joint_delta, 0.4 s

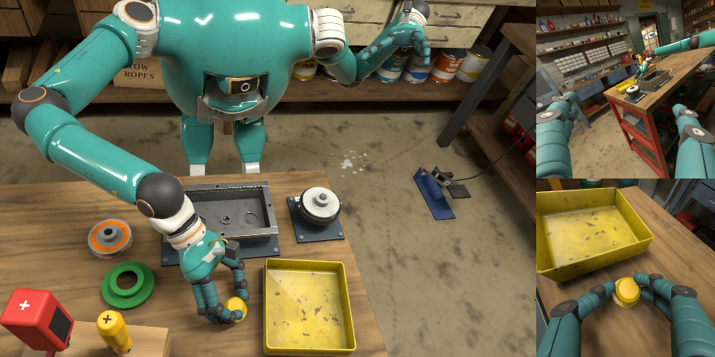R joints 107 56 -66 82 83 -49 82, 715 -59 23, 50 49 -72, 81 -55 19, 28, tips 0 -22 145, 12 19 145, -12 26 147. L joints -1 31 103 138 -40 83 -133, 216 375 198, 81 -58 -7, -56 -74 -37, 126, tips 0 75 145, 12 -74 147, -12 -74 147. Torso joints 342. Base. Camera 958 -128 665, -62 20 -76, 17 98 13

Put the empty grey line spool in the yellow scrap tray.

R525503515496516468498514t500493501i500509501m500503500
